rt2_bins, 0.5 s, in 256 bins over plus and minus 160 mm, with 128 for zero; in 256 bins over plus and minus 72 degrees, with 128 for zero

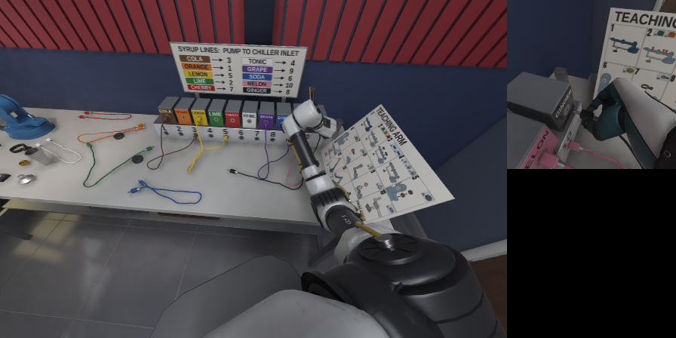R 512 -572 137, 48 -29 -83, -50 -86 1, 2, tips 16 34 123, 16 57 125, 7 45 62, -10 43 55, -22 42 51. Base. Head -25 48. Camera 79 -39 600, 58 -28 -76, -42 -91 1

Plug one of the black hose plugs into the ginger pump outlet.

0 129 128 128 128 128 128 255 126 114 136 124 140 136 128 128 128 128 128 128 128 128 128 128 128 128 128 128
